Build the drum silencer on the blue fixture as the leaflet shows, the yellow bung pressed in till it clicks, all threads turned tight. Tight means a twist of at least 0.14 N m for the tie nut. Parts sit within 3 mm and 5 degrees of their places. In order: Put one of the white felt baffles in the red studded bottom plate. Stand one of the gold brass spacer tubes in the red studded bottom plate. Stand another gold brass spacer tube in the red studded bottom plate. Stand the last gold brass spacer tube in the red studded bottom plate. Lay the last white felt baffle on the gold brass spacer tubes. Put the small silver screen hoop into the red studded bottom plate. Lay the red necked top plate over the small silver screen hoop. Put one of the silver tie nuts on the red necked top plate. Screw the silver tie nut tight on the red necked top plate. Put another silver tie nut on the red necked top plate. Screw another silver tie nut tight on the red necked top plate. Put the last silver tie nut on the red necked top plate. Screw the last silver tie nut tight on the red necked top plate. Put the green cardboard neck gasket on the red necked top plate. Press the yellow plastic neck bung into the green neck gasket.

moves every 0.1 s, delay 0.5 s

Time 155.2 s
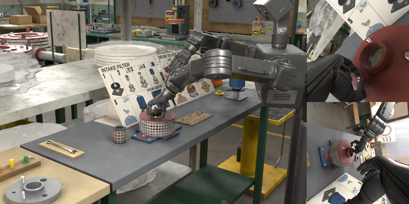C516 R526595700448584514473500404073t513497604i518582605m504581605r489582602l477582589e594572776 L502632635497598482598499479005t515473591i517448591m506464557r492466551l482467546e553560572

L501498498500563500500t501487493m500500497r500500498l501500498e514522439
L501498498500571500500t501488493i500509495m500500497r500500498l500500498
L501498498500574501500t501490495i501507496r500500498l500500498e521525440
L500497498501566501500t500493496i501506497m500500497r500500498l500500498
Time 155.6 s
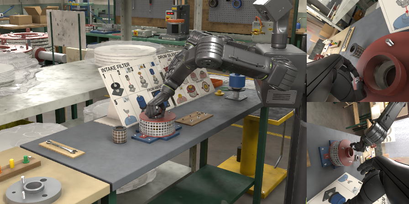C516 R526595700448584514473500404073t513497604i518582605m504581605r489582602l477582589e594572776 L502632635506598483595500532003t515472590i515450591m506464561r492466554l482467549e550553588

L500497498501545502500t500495498i501505498r500499498e513514471
L499497499502525502500t499496498i500504498l500499498
Lt499497498m500499499l500499499
L500498499t499497498i501503498r499499499
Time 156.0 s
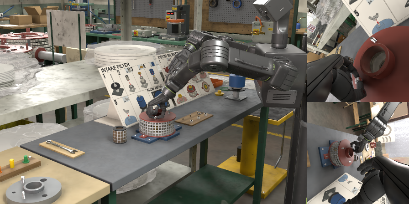C516 R526595700448584514473500404073t513497604i518582605m504581605r489582602l477582589e594572776 L502632635499598481599499488002t515471591i516450591m506464557r492466551l483467546e553556575

Lt499497498i501502499m500499500r499499500
Lm500500502l500500501
Li500503498r500500501
Lt499498499i500502499m500500501
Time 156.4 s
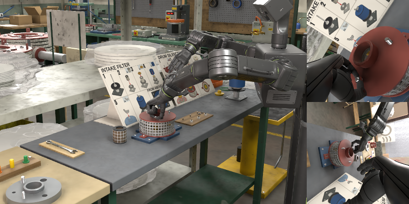C516 R526595700448584514473500404073t513497604i518582605m504581605r489582602l477582589e594572776 L502632635487598486571499430002t516471591i515449591m506464554r492466548l482466544e558560564

Lt500499500i500501500m500500499r500500499l500500499
Lt500501500i500499500r500500499
Lt500502500i500498500
Lt500503500i500497500m500500499
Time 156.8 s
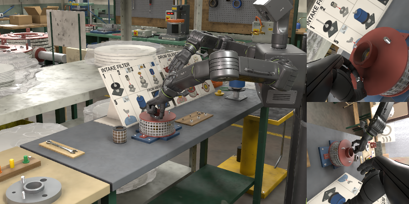C516 R526595700448584514473500404073t513497604i518582605m504581605r489582602l477582589e594572776 L501632635486598487569500428003t516471590i516449591m506463554r491465548l482466544e558561563

Lt500502500i500498500
Lm500500501r500500501l500500501
Lt499501500m500500505r500500503l500500503
L502500500500490500500r500501503l500501502
L502500500500469500500m500500505r500501505l501501504
L501499500500449500500m499500504e485500525
L501498501500434500500m499501504r500500504l501501503
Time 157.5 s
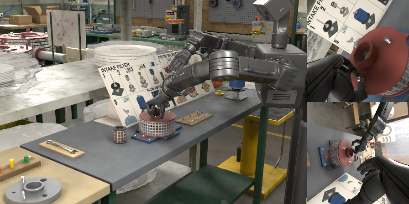C516 R526595700448584514473500404073t513497604i518582605m504581605r489582602l477582589e594572776 L501631635486598487569500427008t516474591i515446591m506463553r492465548l482466543e558561563

L500498501500428501500r500500502l500500501e476490555
L501499502499425501500m500500501l500500502e478478569
L501499501498435502500t500496500i500504500r500500501e485469571
L501497500498456502500t500494498i500505498m500500499r500499500l501500500e492473555
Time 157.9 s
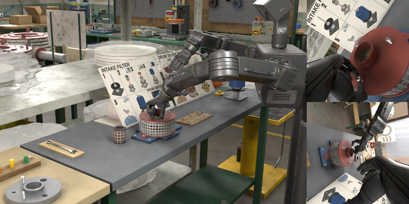C516 R526595700448584514473500404073t513497604i518582605m504581605r489582602l477582589e594572776 L501632635488598486575500434009t515475591i515446591m506463559r492466551l482467546e558561564

L501496499498487502500t500499500i500501500m501500500r500500501l501500500
L501497498499520501500t500498498i500503499r500500499e506488493
L501499498500547500500t501490495i502510495m500500498r500500498l500500498e510504461
L501500498500563500500t502483490i504516490e514521440
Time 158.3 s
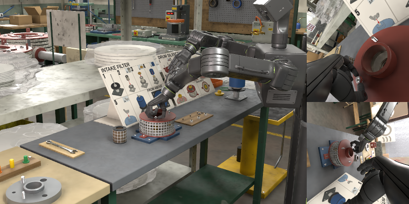C516 R526595700448584515473500404073t513497604i518582605m504581605r489582602l477582589e594572776 L502632635502598482600498498008t515476591i515446591m505464562r492466555l482467549e551559576

L501499498501571500500t502483490i503515491m500500497r500500497l500500498
L501499498501574501500t502484491i503514492m500500497l500500498e521529438
L501499498501556502500t501491496i501508497m500500499r500500499l500500499
L501499498501515502500t500499500i500501500m500500501r500500501l500500501
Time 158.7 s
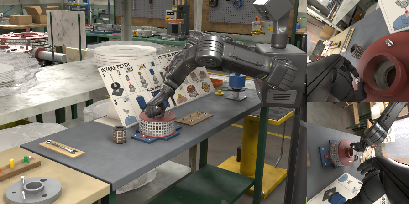C516 R526595700448584514473500404073t513497604i518582605m504581605r489582602l477582589e594572776 L502632635505598482596500526004t515473590i515449591m506464562r492466555l483467550e550552588

L500499498500473502500t500501500i500499500m500500502
L500499499500444501500t500503500i500499499e482504532
L501500500500431501500i500499499r500500501e478494550
L501499501500427501500t500502500e479479567
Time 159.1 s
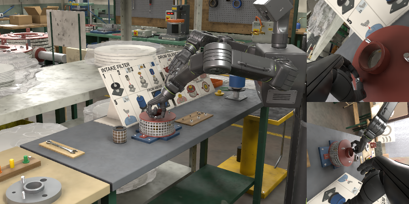C516 R526595700448584514473500404073t513497604i518582605m504581605r489582602l477582589e594572776 L502632635495598482592498460003t514472590i515450590m506464558r492466552l482467547e555557570

L502499500499436502500t500497499i500501500m500500502r500500502l500500502e485471569
L501497500499457502500t501489496i501508497m500500501r500499500l500500501e493472554
L501497500499487502500t502481490i503515492m500500498r500500498l500499498
L500497499499520501500t503479488i504517489l501500498
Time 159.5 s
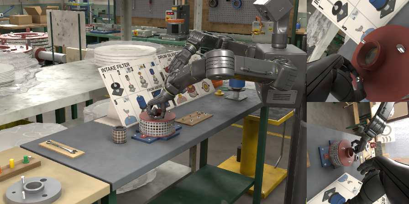C516 R526595700448584514473500404073t513497604i518582605m504581605r489582602l477582589e594572776 L502632635494598482592499461004t514473590i515449591m506464560r492466553l482467548e555561569

L501498499500547500500t503482489i503515490m500500497r500500498l501500498e510508458
L501497499500563500500t503484491i503513493m500500497r500500498l500500498e514522439
L501497499500571500500t502486492i502511494r500500498l500500498
L501498498500574501500t502489494i502509496m500500497r500500498l500500498e521525441
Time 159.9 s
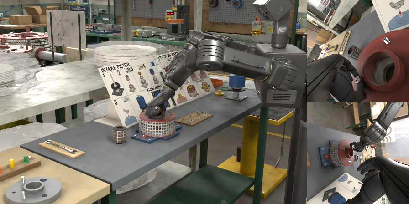C516 R526595700448584514473500404073t513497604i518582605m504581605r489582602l477582589e594572776 L502632635506598483596499528003t514472590i515450590m506464561r492466555l482467549e550554586

L501498498500555502500t501494497i501505498m500500499r500500499l500500499
L501498499501515502500t500499500i500501500m500500501r500500501l500500501
L501498499501473501500t499501500i499500499m500500502
L500498500501445500500t499502500i499499499
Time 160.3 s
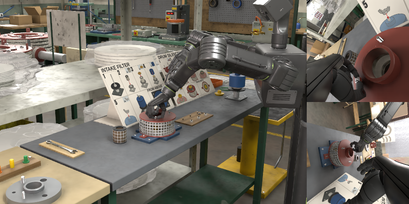C516 R526595700448584514473500404073t513497604i518582605m504581605r489582602l477582589e594572776 L502632635502598481600499506002t514471590i516451590m506464558r492466552l483467547e552554579

L500499500500431500500t500503499i500499499e478494550
L501499501499427501500i500498500e479477568
L502499501499436502500t500495498i500502500m500500505r500500504l500500503e485469571
L502497501498457502500t501488496i501508497m500500503r500500502l500500502e492472556
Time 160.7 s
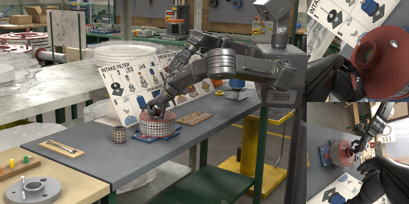C516 R526595700448584514473500404073t513497604i518582605m504581605r489582602l477582589e594572776 L502632635489598484581499441002t515471591i515449591m506464555r492466550l482467545e557560566

L501497500499487502500t502481491i503515492m500499500r500499499l501500500
L500497498499520501500t503479487i504518488m500500497r500500498l501500498
L500498498500546500500t503481489i503516490r500500498e510509458
L500497498500563500500t503484491i503513493m500500497r500500498l500500498e515521438
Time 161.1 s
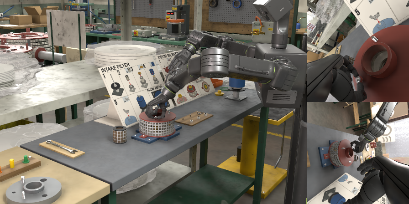C516 R526595700448584515473500404073t513497604i518582605m504581605r489582602l477582589e594572776 L502632635502598482600498498006t514475590i515448590m506464557r492466551l482467546e551559577

L500497498500571500500t503486492i502510494r499500498
L500498498500574501500t502489494i502508496m500500497r499500498l500500498e521524441
L500498498501556501500t501494497i501505498m500500499r500500499l500500499
L500498499501515502500t499500500i499501500m500500501r501500501l500500501
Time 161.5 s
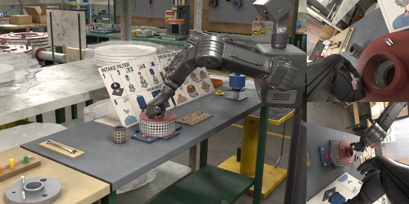C516 R526595700448584514473500404073t513497604i518582605m504581605r489582602l477582589e594572776 L502632635505598482596500526002t514471590i515450590m506463558r492466552l483467547e550552587

L500498500501473502500t499501500i499500500m500500502
L501498500500445501500t499502500i499499499r500500501
L501499501500432501500t499502500i499498499e478494550
L501499501500427501500t500502500e479478568
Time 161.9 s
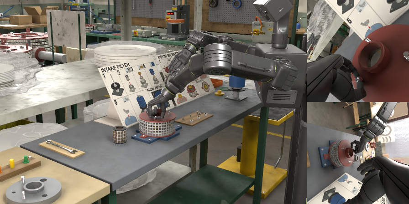C516 R526595700448584514473500404073t513497604i518582605m504581605r489582602l477582589e594572776 L502632635494598482592498460002t515471590i516450591m506463555r492466550l482467545e555557570

L502499501499435501500t501497499i500501500m500500506r499500505l500501504e485469570
L501497501499456502500t501492496i501506498m500500504r499500503l500500503e493471554
L501497500499487502500t502485493i502511495m500500501r500499500l500499500
L500497499499520501500t502482491i503514492m500500497r500500498l501500498
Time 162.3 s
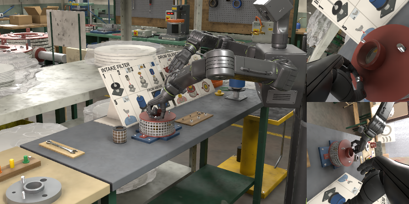C516 R526595700448584514473500404073t513497604i518582605m504581605r489582602l477582589e594572776 L502632635494598482592499462004t514473591i515449591m506463556r492466551l482467546e555561569

L501498498500547500500t503484492i503513493r500500498l501500498e510509458
L501498498500563500500t502486493i502512494m500500497r500500498l501500498e515521438
L501498498500571500500t501488494i502510495r500500498
L501498498500574501500t501490495i502508496m500500497r500500498l500500498e521525441
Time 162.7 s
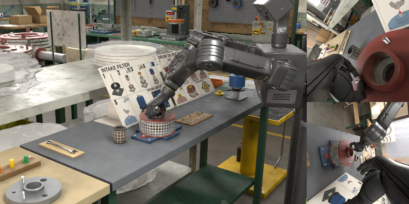C516 R526595700448584514473500404073t513497604i518582605m504581605r489582602l477582589e594572776 L502632635506598483596499528004t514473590i515449591m506464560r491466554l482467549e550554586

L500498498500556501500t500495497i500505497m500500499r500500499l500500499
L500498499501515502500t501500500i500501500m500500501r500500501l500500501
L500498499501474502500t500501500i499500500m500500502
L500498500501445501500t500502500i500499500
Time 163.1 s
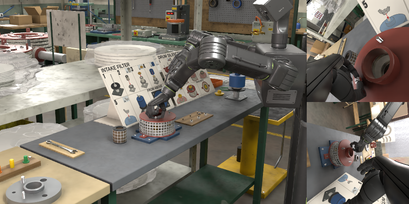C516 R526595700448584514473500404073t513497604i518582605m504581605r489582602l477582589e594572776 L502632635500598481600499497002t515471591i515450591m506464557r492466551l482467546e552554580

L501499501500432501500t500502500i500498499e478494549
L501499501500427501500t500502500e479478568
L502499501499435501500t499497499i500501500m499500505r500500504l500501504e485469571
Lt500492497i501506499m500500504r500500503l500500503e493471554
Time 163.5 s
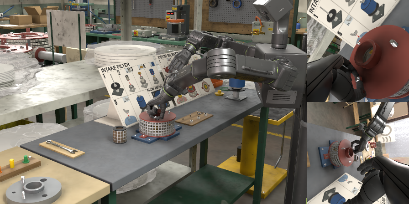C516 R526595700448584514473500404073t513497604i518582605m504581605r489582602l477582589e594572776 L502632635490598484581499441002t515471591i515449591m506464555r492466550l482467545e557559566

L501497500499487502500t501486493i502512495m500500501r500499500l500499500
L500497499499520501500t502482490i503515491m500500497r500500498l501500498
L501498498500547500500t502485492i503513493r500500498l501500498e510509457
L501497498500563500500t501488494i502511494m500500497r500500498l500500498e514523439
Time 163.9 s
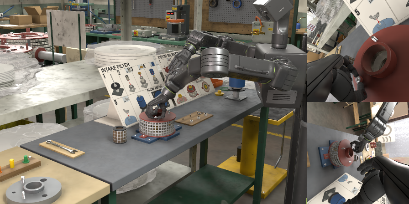C516 R526595700448584515473500404073t513497604i518582605m504581605r489582602l477582589e594572776 L502632635499598482599498488006t515474591i515448591m506464557r492466551l482467546e551559577

L501497498500571500500t501490495i502509495m500500497r500500498l500500498
L500498497500574501500t500492496i502507496r500500498e521525441
L500497497501565502500t499495498i501505497m500500498r500500498l500499498
L499497497502545502500t498497499i500503498m500499498r500500498
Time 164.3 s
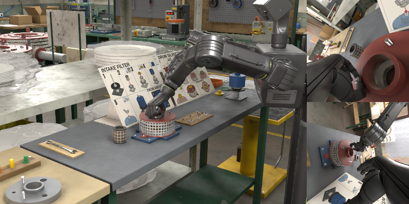C516 R526595700448584514473500404073t513497604i518582605m504581605r489582602l477582589e594572776 L502632635505598482596500526002t515471590i515450591m505464559r492466553l482466548e550552588

Lt498498499i500502498r500499498
Lt498499499i500502498m500499500r500499500
L499498499501504501500t498499499m500500502l500500501
Lt498498499m500500503r500500502
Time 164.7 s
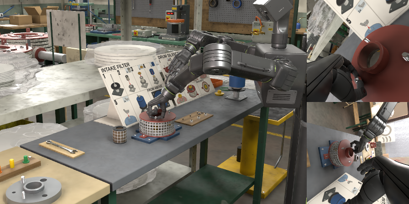C516 R526595700448584514473500404073t513497604i518582605m504581605r489582602l477582589e594572776 L502632635495598482592498460001t516470590i516450591m505464555r492466550l482467545e555557571

Lt500495498i501505498m500500501r499500501
Lt500493497i501507497m500500499r499499499l500500499
Lt501496498i501504498m500500499r500499499l500500499
L501499499t500501500i500500499r501500500l501500500
